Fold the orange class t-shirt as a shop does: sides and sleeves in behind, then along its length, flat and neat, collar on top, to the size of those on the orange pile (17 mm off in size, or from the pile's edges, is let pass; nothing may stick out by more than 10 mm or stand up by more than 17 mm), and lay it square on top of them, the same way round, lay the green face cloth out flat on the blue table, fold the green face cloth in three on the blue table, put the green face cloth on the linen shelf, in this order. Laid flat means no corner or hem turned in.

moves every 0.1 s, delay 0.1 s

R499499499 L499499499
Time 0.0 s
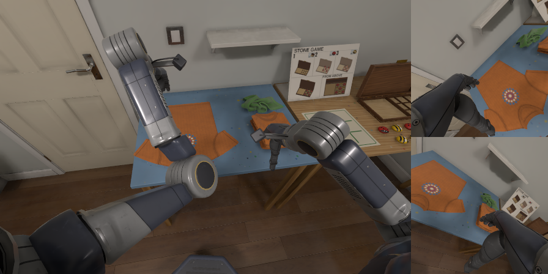C550 R547615336500600500503500600096t515488623i521606624m504606625r487607622l472604602e604604275 L461594373500600500498500400096t515512623i521394624m504394625r487393622l472396602e489593300

B502499504
B508495513
B517491526
B526487539
B533484550
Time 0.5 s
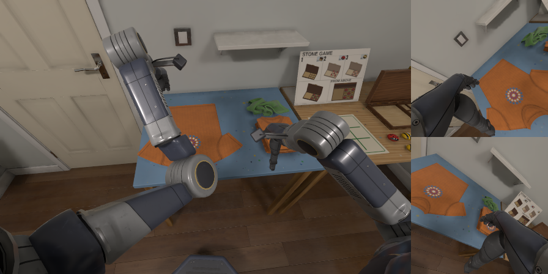C550 R547615337500600500503500600096t515488623i521606624m504606625r487607622l472604602e605604277 L461594374500600500498500400096t515512623i521394624m504394625r487393622l472396602e489593302

B539481559
B544479567
B547478572
B548478574
L498500498 B548478574
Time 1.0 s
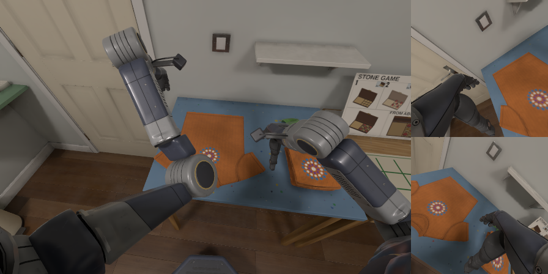C550 R546615336500600500503500600096t515488623i521606624m504606625r487607622l472604602e604604275 L461594374500600499498499400096t515512623i521394624m504394625r487393622l472396602e489593300

B546478571
B543479567
B539482560
B533484550
B525487539
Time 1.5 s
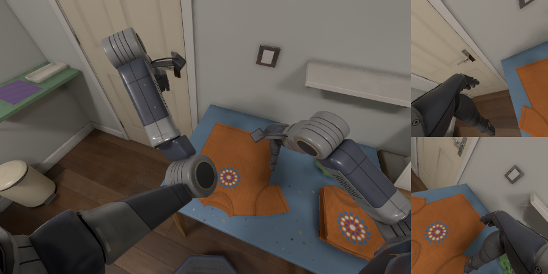C550 R546615335500600500503500600096t515488623i521606624m504606625r487607622l472604602e604604274 L461594373500600499498499400096t515512623i521394624m504394625r487393622l472396602e489593299

B517491528
B509495515
hold
hold
hold
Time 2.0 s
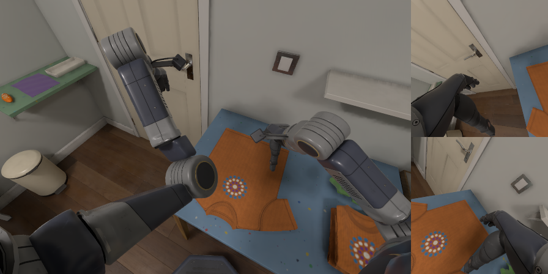C550 R547615335500600500503500600096t515488623i521606624m504606625r487607622l472604602e604604275 L461594373500600500498500400096t515512623i521394624m504394625r487393622l472396602e489593300

hold
hold
hold
hold
hold
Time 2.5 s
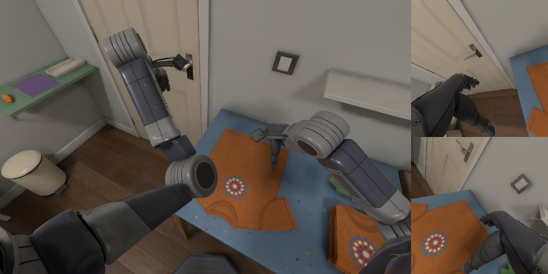C550 R547615336500600500503500600096t515488623i521606624m504606625r487607622l472604602e604604275 L461594373500600499498499400096t515512623i521394624m504394625r487393622l472396602e489593300

R499500498 L499500498
R499505499e500505501 L499505499e499505501
R499512500e500513501 L499513499e499513501
R499519500e499519500 L499519499e499519500
R499521499e499521499 L499521499e500520500
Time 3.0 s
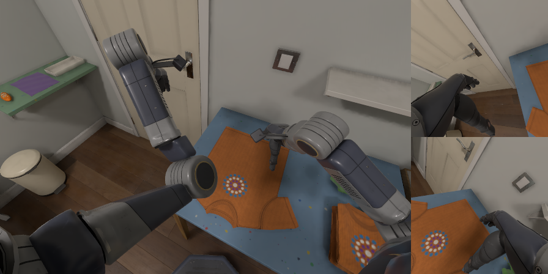C550 R547616336500600500503500600096t515488623i521606624m504606625r487607622l472604602e604604275 L461595373500600499498499400096t515512623i521394624m504394625r487393622l472396602e489593300

R499519498e500520501 L499519499e500519501
R499512498e501514503 L499513499e500514502
R499504499
hold
hold
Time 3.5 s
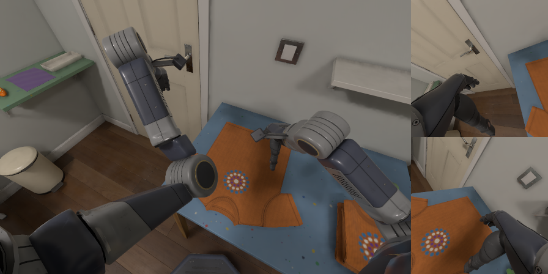C550 R547615336500600500503500600096t515488623i521606624m504606625r487607622l472604602e604604275 L461594374500600500498500400096t515512623i521394624m504394625r487393622l472396602e489592300

hold
hold
R498501509501497499500t500505501i500495501m500494500r500494500l500496502 Lt500495501i500505501m500506500r500506500l500504502
R497502519503493498500t500512501i500488501m500488500r500488500l500491505 Lt500489501i500512501m500512500r500512500l500509505
R496503528505489496500i500487501m500488500r500488500l500492504 Lt500489501i500513501m500512500r500512500l500508504
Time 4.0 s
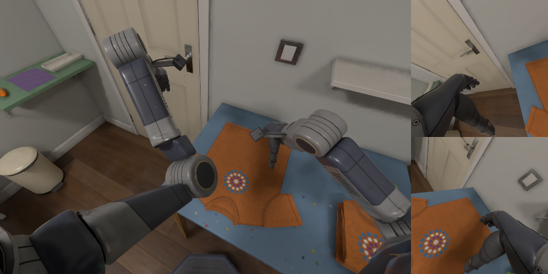C550 R546616340501600502498498600092t515493624i521600626m504601625r488601622l472600604e604603276 L461594374500600500498499400092t515507624i521400626m504399625r488399622l472400604e489593300

R495505534506487495500t500513500i500488500m500488500r500488500l501494503 Lt500487500i500512500m500512500r500512500l500506503
R495508536506487495500t500512500i500489500m500488500r500488500l501492503 Lt500488500i500511500m500512500r500512500l501508503
R495510536505487496500t500513500i500489500m500488500r500488500l501492503e498494510 Lt500488500i500511500m500512500r500512500l501508503
R495511535505487496500t500512500i500489500m500488500r500488500l500490502e498494510 Lt500488500i500511500m500512500r500512500l501510502
R495512534505487495500t500505500i500499500m500499500r500495500l500492500e496496510 Lt500495500i500501500m500501500r500505500l500508500
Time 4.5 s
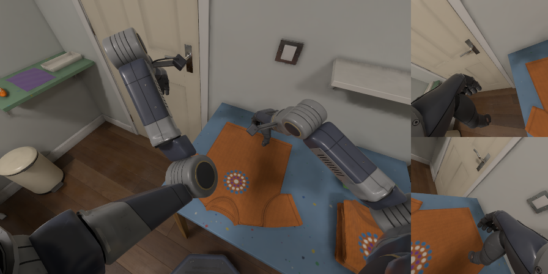C550 R544620360508599512473491596054t515512624i521581626m504582625r488582622l473588610e603600281 L461594374500600499498499400055t515488624i521419626m504418625r488418622l473412610e489593300

R495514533505487495500t501516498i500493499m500497499r500496500l500492500e495497511 Lt501483498i500507499m500503499r500504500l500508500
R495515532505488496500t500499500i500499500m500499500r500498500l500497499e494496512 Lt500497500i500503500m500503500r500502500l499503499
R495516531505488496500t501511498i500491499m500494499l500497500 Lt500493499i500507499l500503500
R495517531504488496500t499495500i500499500m500498500 Lt501483496i500512498m500509499
R495518530503488496500t500497500m500498500 Lt499504500i500499500m500501500l500501500
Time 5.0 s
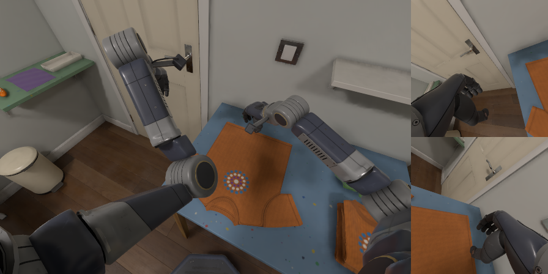C550 R542629379513597522450487586038t516522623i521574625m504577625r488578622l473579609e599598288 L461594373500600500498500400034t516475623i521428625m504424625r488422622l473421609e489593300

R495518529503489496500i500503500
R495519528504489496500t500498501 Lt499513502
R496520527504489496500
R496522526503489495500
R495525525502490495500
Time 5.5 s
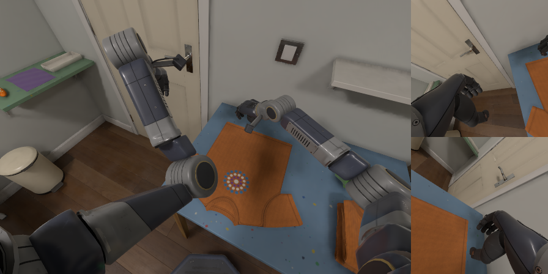C550 R540641395515594529432488573045t515517624i521577625m504577625r488577622l473579609e592596296 L461594373500600500498500400044t515483624i521424625m504423625r488422622l472421609e489593300

R495526522501491496500e480496518
R496525519501492496500
R497520515501493497500
R498515509501495498500
R499507504
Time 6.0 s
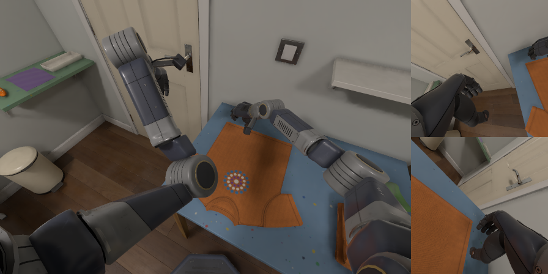C550 R538653405517593533422492562045t515517624i521577625m504577625r488577622l473579609e582596303 L461594373500600499498499400044t515483624i521423625m504423625r488422622l472421609e489592300

R499501500501499499500
hold
hold
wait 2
R499499498 L499499498
R498498497
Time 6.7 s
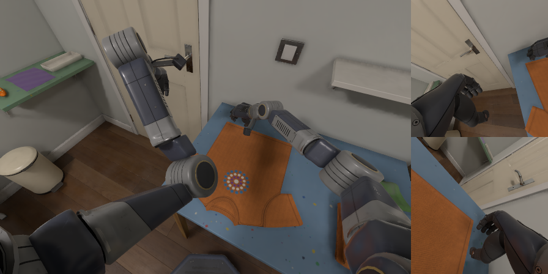C550 R538653406517593534422492562045t515517624i521577625m504577625r488577622l473579609e582596303 L461594373500600499498499400044t515483624i521423625m504423625r488422622l472421609e489592300

L499499498
hold
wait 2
L499498499
L499495501502501501500
L499491504504503501500e494502503
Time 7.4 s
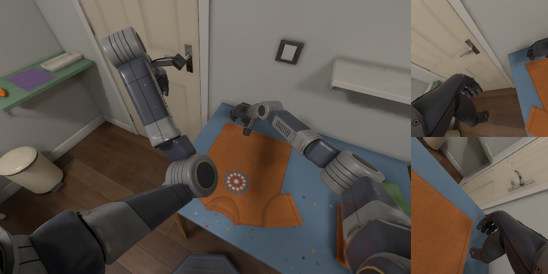C550 R538653405517593534422492562045t515517624i521577625m504577625r488577622l473579609e582596303 L461593373500600500497500400044t515483624i521423625m504423625r488422622l472421609e489592300

L500487506506504502500e491503505
L501483507508505503500e490503506
L502479509509507504500e489503507
L503476510510509505500e486502509
L505473510512510506500e484503509
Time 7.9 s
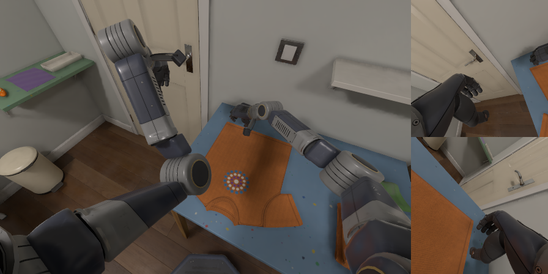C550 R538654405517593534422492562045t515517624i521577625m504577625r488577622l473579609e582596303 L461585378494599514487513402044t515483624i521423625m504423625r488422622l472421609e484594303

L508471509513511507500e482504509
L511471508513513508500e479505510
L514472507513515510500e477505510
L518475505513516511500e475505509
L522479503512518512500e473505509
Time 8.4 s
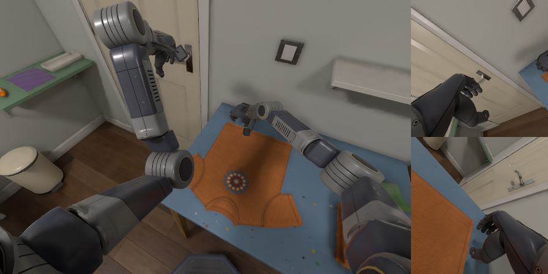C550 R538653405517593534422492562045t515517624i521577625m504577625r488577622l473579609e582596303 L468569385485591539460531414044t515483624i521423625m504423625r488422622l472421609e472596308

L525484500511519513500e472505508
L528490497510520513500e470505507
L531498494508521514500e468504506
L532508491505522515500e468504504
L531518488503523515500e467504503
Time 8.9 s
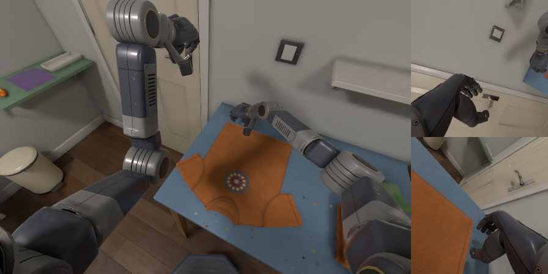C550 R538653405517593534422492562045t515517624i521577625m504577625r488577622l473579609e582596303 L483563385481577561424528442044t515483624i521423625m504423625r488422622l472421609e456598312

L530526486501523514500e466504501
L527535483498523514500e467503500
L524543479495523513500e467502498
L520549475492522512500e468502496
L514553472490521511500e469502495
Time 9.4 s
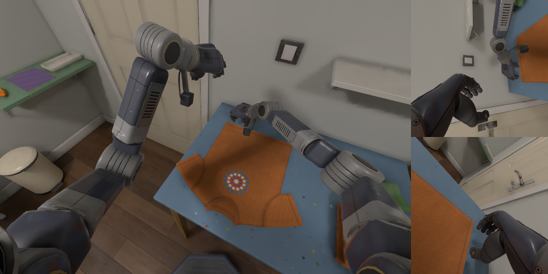C550 R538653405517593534422492562045t515517624i521577625m504577625r488577622l473579609e582596303 L499582376488575565402502480044t515483624i521423625m504423625r488422622l472421609e437600311

L509556468488520510500e470502494
L505556466487518508500e471501493
L500555464485517506500e473501491
L497552462484515505500e476501491
L494548460484513504500e478500491
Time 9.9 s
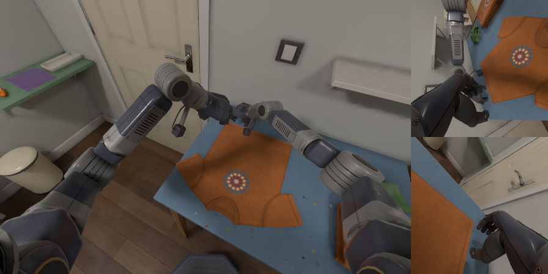C550 R538653405517593534422492562045t515517624i521577625m504577625r488577622l473579609e582596303 L503613358496588548403486517044t515483624i521423625m504423625r488422622l472421609e422601307

L492544460483511503500e480500491
L491539462484509502500e482500491
L490534464485507501500e484500492
L490529465485506500500e486500492
L491524468486505500500e489500493
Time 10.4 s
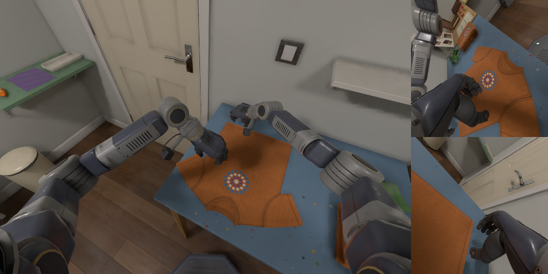C550 R538653405517593534422492562045t515517624i521577625m504577625r488577622l473579609e582596303 L499636336498598521408490538044t515483624i521423625m504423625r488422622l472421609e412601301

L493519473489504500500e491499495
L494514477491503500500e493500496
L495510481492502500500e494500496
L496508486494501500500e496500497
L497505491496501500500e498500498
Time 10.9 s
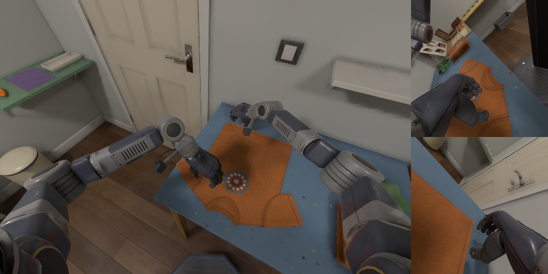C550 R538653405517593534422492562045t515517624i521577625m504577625r488577622l473579609e582596303 L496645323500600502411499545044t515483624i521423625m504423625r488422622l472421609e408601298

Le499500500
hold
hold
hold
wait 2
R500501499 L500504499
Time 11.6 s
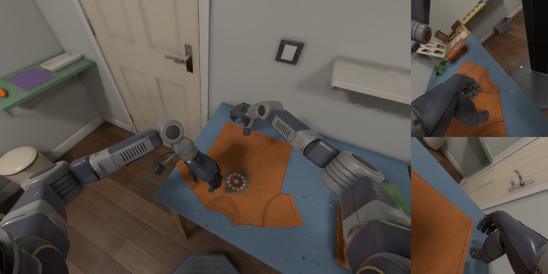C550 R538653405517593534422492562045t515517624i521577625m504577625r488577622l473579609e582596303 L495646321500600500411500546044t515483624i521423625m504423625r488422622l472421609e407601298

R500504499 L500508499
R500506499 L500512499
R500507499 L500516499
R500508499 L501517499
R500507499 L501516499
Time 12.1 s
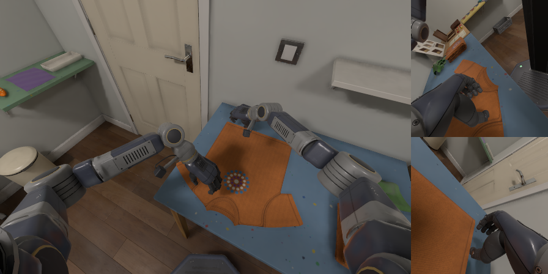C550 R538657406517593533422492562045t515517624i521577625m504577625r488577622l473579609e580597303 L495652321500600500411500546044t515483624i521423625m504423625r488422622l472421609e409605296

R500506499500500500500 L500515499
R501506499 L500514499
R500505499 L500512499e501502498
R500504499500500501500 L500508499e501501499
L500504499e500501499
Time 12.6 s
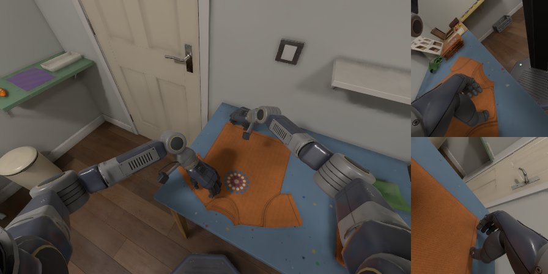C550 R538660406517593533422492562045t515517624i521577625m504577625r488577622l473579609e578599303 L495660321500600500411500546044t515483624i521423625m504423625r488422622l472421609e410607295

hold
hold
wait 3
L501499499
hold
hold
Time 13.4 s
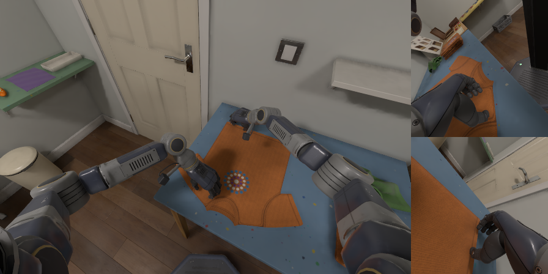C550 R539661406517593533422492562045t515517624i521577625m504577625r488577622l473579609e579599303 L496661321500600500411500546044t515483624i521423625m504423625r488422622l472421609e410607295

R500499498
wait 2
R500500499 L500501499
R500501499 L500502499
R500502500 L500502499
R501502500 L500502499
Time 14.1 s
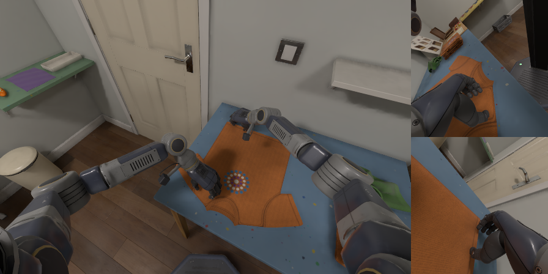C550 R539662406516593533422492562045t515517624i521577625m504577625r488577622l473579609e578599303 L496661321500600500411500546044t515483624i521423625m504423625r488422622l472421609e410607295

R501502500 L500503499
R500502499 L500503499
R501503499 L499503499
R501503500 L499503500
L500503500
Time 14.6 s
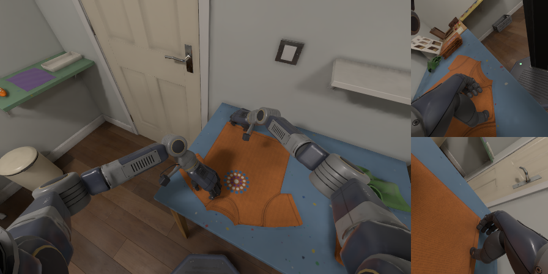C550 R539662407517593533422492562044t515517624i521577625m504577625r488577622l473579609e577599304 L496663322500600500411500546044t515483624i521423625m504423625r488422622l472421609e410608295

L500503500500500500500
Rt501499500
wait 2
Lt500500501
Rt501503500i500498500m500497500r500496500l500497500 Lt500497501i500503501m500502501r500503500l500504500
Rt501505500i500496500m500496500r500495500l500495500 Lt500495500i500504500m500504500r500505500l500505500
Rm500496500r500495500 L499502499t500494500i500505500m500505500r500505500l500506500
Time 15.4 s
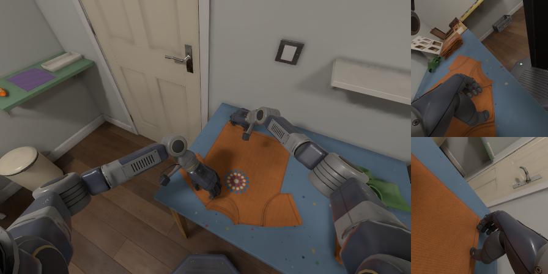C550 R539662407517593533422492562044t514517624i521576625m504575625r488576622l473577609e577599305 L496663322500600500411500546043t515483625i521424626m504424625r488424622l472423609e410608295

Ri500496500m500496500r500495500l500495500 Li500506500m500505500r500505500l500505500
R500502498t501504500i500496500m500496500r500495500l500495500 Lt500495500i500505500m500505500r500505500l500505500
Rm500496500r500495500l500495500 Lt500495500i500505500m500505500r500505500l500505500
Rt501504500i500496500m500496500r500495500l500495500 Lt501494500i500506500m500505500r500505500l500505500
Rt501504500m500496500r500495500l500495500 Lt501494500i500506500m500505500r500505500l500505500
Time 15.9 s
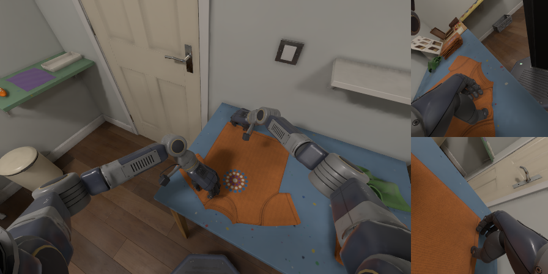C550 R539662407517593533422492562034t514521624i521570625m504569625r488568622l473570609e577599305 L496663322500600500411500546031t514477625i521431626m504431625r488432622l472431609e410608295

Rt501505500i500496500m500496500r500495500l500495500 Lt501494500i500506500m500505500r500505500l500505500
Ri500496500m500496500r500495500l500495500 Lt500494500i500506500m500505500r500505500l500505500
Rt502505500m500496500r500495500l500495500 Lt500493500i500506500m500505500r500505500l500505500
R500502499t502505500i500496500m500496500r500494500l500495500 Lt500493500i500507500m500505500r500505500l500505500
Rt502505500i500496500m500496500r500494500l500495500 Lt501493499i500507499m500505500r500505500l501505500
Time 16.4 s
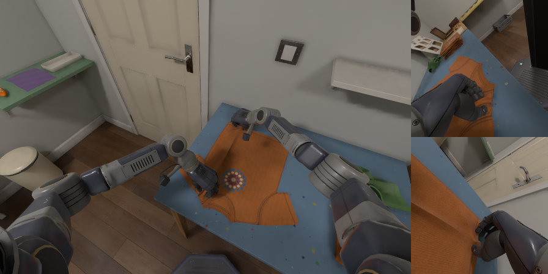C550 R539663407517593533422492562024t513525624i521565625m504563625r488560622l472562609e577599304 L496663322500600500411500546016t514470625i521439626m504439625r488439622l472439609e410608295

Rt501505500i500496500m500496500r500494500l500495500 Lt501492499i500507499m500505500r500505500l501505500
Rt501506500i500496500m500496500r500494500l500495500 Li500507500m500505500r500505500l500505500
Rt501506500i500496500m500496500r500494500l500495500 Lt501494500m500505500r500506500l500505500
Rt501506500i500496500m500495500r500494500l500494500 Lt500494500i500507499m500505500r500506500l500505500
Rt501506500i500495500m500495500l500494500 Lt500493499i500507498m500506499r500506500l500505500
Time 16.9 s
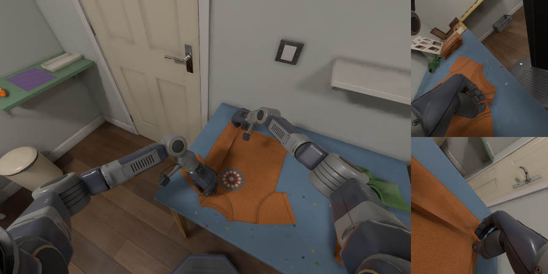C550 R539663407517593533422492562013t514531624i521560625m504557625r488551622l472554609e577599304 L496663322500600500411500546003t515464625i521447626m504445626r488447622l472446609e410608295

Rt501506500i500495500m500495500 Lt501497499m500506499r500505499
R500503498t501506500i500495500m500495500 L500502500m500507499
Rt500506500i500494500m500495500 Lt501489497i499505498m500503498
Rt500507500i500493500m500495500 L499502500t503474491i498512495m501505496
Rt500508499i500492498r500499500 Lt505462483i498518492m501508495
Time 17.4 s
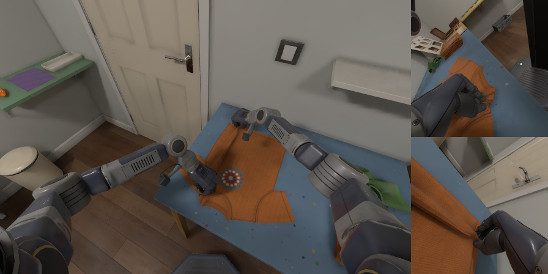C550 R539662407516593534422491562002t515536625i521555627m504550626r488548622l472549609e577600304 L496663322500600500411500546000t514465625i521450626m504449626r487453621l472451609e410608295

Rt501510498m500497499 Lt506459479i498522489m501510494
Rt502525491i499486495m501492496 L500502499
R501503498t505537482i498481491m501488493 Li498523489m501511494
Rt506543478i497478490m501487493
Rt505541478m501488493
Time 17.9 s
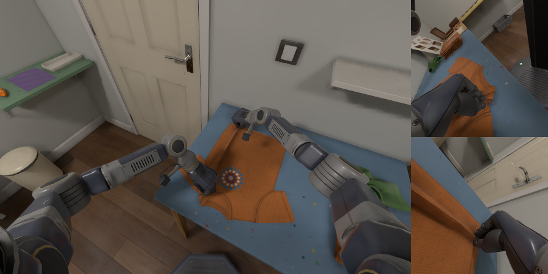C550 R539662407516593534422492562000t515538626i522552626m504548626r488547622l472549609e577599304 L496663322500600500411500546000t514462625i521448626m504448625r487453621l472451609e410608295

L500503499
hold
Rt505541478
Ri496477489 L500502499
hold
hold
hold
R500503498
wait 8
L500503499
hold
hold
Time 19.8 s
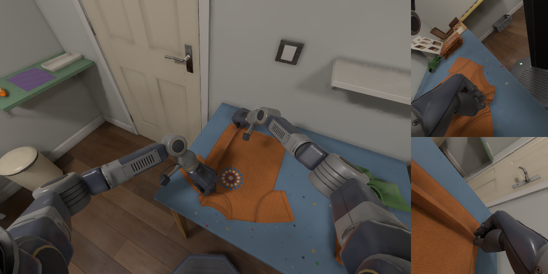C550 R539662407516593534422491562000t515538625i522552626m503547625r488547622l472549609e577599304 L496663322500600500411500546000t515462625i522448626m504448625r487453621l472451609e410608295

R500499498 L499499498
R500494497499500499500 L499494498
R499487498 L499488498
R499482498500500499500 L498483498500499500500
R499481497 L498481497
R498481497 L498481497
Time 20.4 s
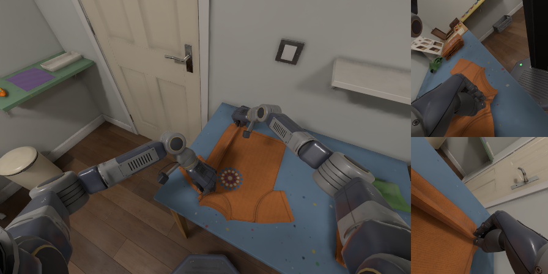C550 R539657406518593533422493562000t514539625i522552626m503547625r488547622l472549609e580597304 L495657321500600500411500545000t515461625i522448626m504448626r487453621l472451609e409606295

R498481497 L498482497
R498482497501500501500 L498483497501500500500
R497482497 L497482497502500499500e494492502
R497482496501500501500 L497482497502500499500
R498482496501500502500 L497482496502500499500
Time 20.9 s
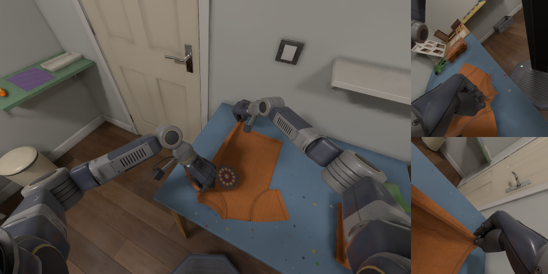C550 R537647405517593534422492562000t514539625i522552626m503547625r488547622l472549609e584595303 L494647320501600502411500545000t515461625i522448626m504448626r487453621l472451609e405603295

R497483496501499502500e506494500 L497483495502500499500
R497484496501499502500 L496484495502500499500
R497485496501500502500 L496485496503500499500
R497488497501500502500 L497488497502500499500
R498491497 L498491497501500499500
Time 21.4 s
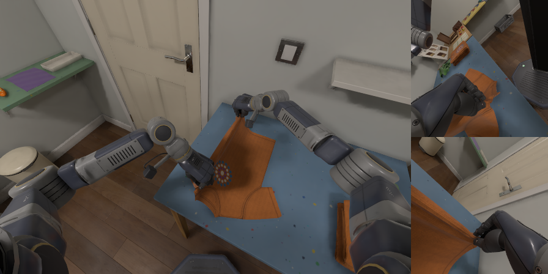C550 R536638404513593536422488561000t514539625i522552626m503547625r488547622l472549609e587593302 L492638318503600507411500545000t515461625i522448626m504448626r487453621l472451609e402601295

R499495498500500501500
hold
hold
hold
hold
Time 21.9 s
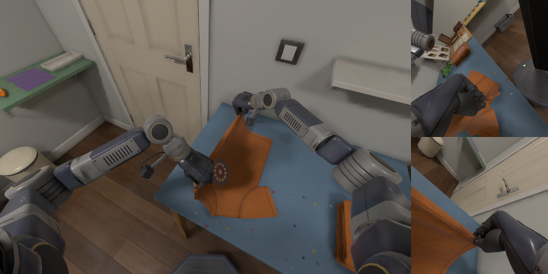C550 R535637403512593536422487561000t514539625i523552626m503547625r488547622l472549609e587592302 L492637318504600507411500545000t515461625i522448626m504448626r487453621l472451609e402601294

L500499498501500500500
hold
hold
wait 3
R498492499501499501500 L498493499
R497484499 L496485499502500499500
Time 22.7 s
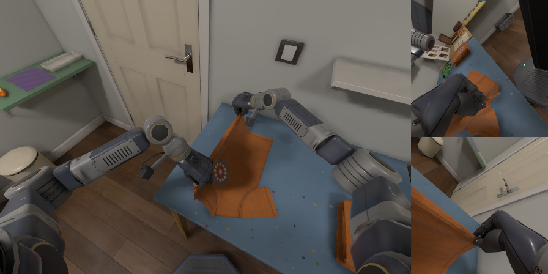C550 R535637403512593536422486561000t514539625i523552626m503547625r488547622l472549609e587592302 L492636318504600508411500545000t515461625i522448626m504448626r487453621l472451609e402600294

R495476499501500501500 L494477500503500499500e494488503
R493471499501500502500 L492472500503501500500
R492470500502499502500 L491470500503501500500
R492470501502499502500 L491471500503500500500
R491470501501499502500e499485507 L491471500503500500500
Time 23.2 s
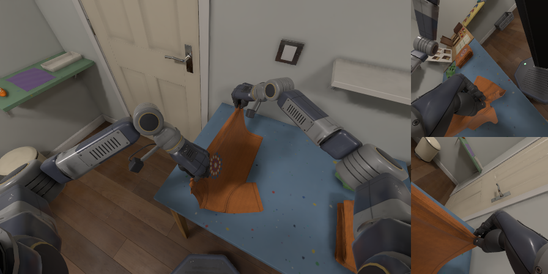C550 R532623404508592538421482559000t514539625i523552626m503547625r488547622l472549609e588587304 L488623319505599513411498546000t515461625i522448626m504448626r487453621l472451609e398594296

R491471501501499502500 L491471500503500500500
R491470501 L491471501503500500500e494484504
R491470502501500502500 L491471502502500500500e493483504
R491470502501500502500 L490471502502500500500e495484504
R491472502501499502500 L490472503503500500500e496485503
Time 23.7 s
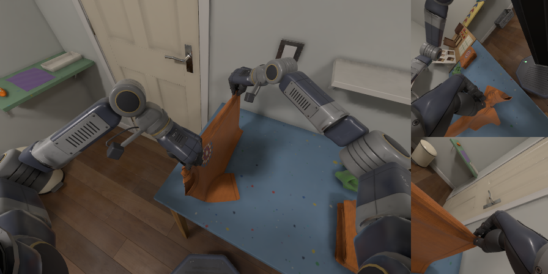C550 R527607405504592540422478558000t514539625i523552626m503547625r488547622l472549609e587579308 L483607320505598518411496545000t515461625i522448626m504448626r487453621l472451609e395585298

R490471503 L490472503503500500500e496484503
R490471503501500502500 L490472503502500500500e496484503
R489471503 L490472503502500500500e497484503
R490471504501500501500 L489472503502500500500e497484502
R489472504502499501500 L488472503503500500500e497483501
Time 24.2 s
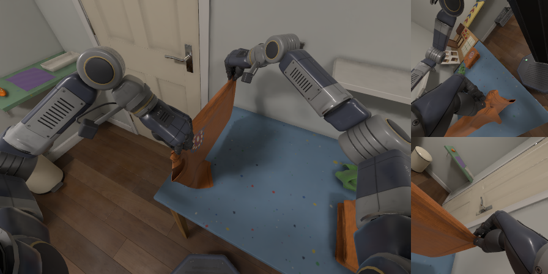C550 R521591408502591541422476557000t514539625i523552626m503547625r488547622l472549609e583571312 L478591322505597523411494545000t515461625i522448626m504448626r487453621l472451609e393576299

R489473504502500502500 L488472504
R489473504501500502500 L489474504502500501500
R490476504 L490477503502500501500
R492481502 L492481503
R494486501501500501500 L494486502501500500500
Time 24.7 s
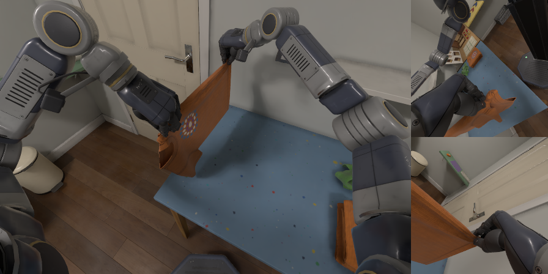C550 R515578411499591542422473557000t514539625i523552626m503547625r488547622l472549609e577564315 L471577325505596527411492545000t515461625i522448626m504448626r487453621l472451609e392569299

R497492500 L498493500
hold
R501499499t506540479 L501499499t506472484
hold
hold
